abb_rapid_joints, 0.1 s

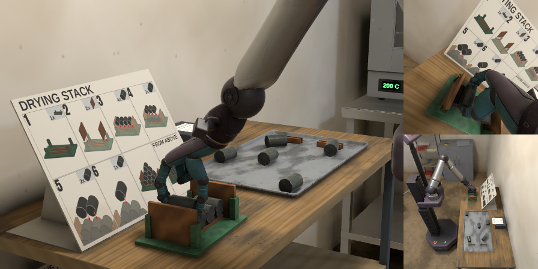R joints -56 46 -25 111 51 -6 -12, 495 253 73, 0 1 -100, 100 5 0, 50, tips 16 12 124, 24 77 125, 6 77 125, -10 43 56, -22 42 51. Torso joints 761. Base. Camera -153 1231 502, 51 -82 -25, -85 -53 -1
MoveAbsJ [-55.9,45.9,-25.0,110.6,51.4,-6.0,-12.4], vmax, fine, tool0;
g_MoveTo 50.2;
Set_thumb [15.7,11.9,124.1];
Set_index [23.5,77.2,125.0];
Set_middle [6.3,76.9,125.0];
Set_ring [-10.2,42.7,56.1];
Set_little [-21.8,41.5,51.1];
Set_torso [760.6];
Set_base [0.0,0.0,0.0];

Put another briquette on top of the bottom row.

MoveAbsJ [-56.0,45.9,-25.0,110.7,51.4,-6.0,-12.4], vmax, fine, tool0;
g_MoveTo 48.9;
Set_thumb [15.2,10.8,124.1];
Set_index [23.5,77.8,125.1];
Set_middle [6.3,77.4,125.0];
Set_ring [-10.5,42.3,55.7];
Set_little [-21.3,41.0,51.9];
Set_base [0.0,0.1,0.0];
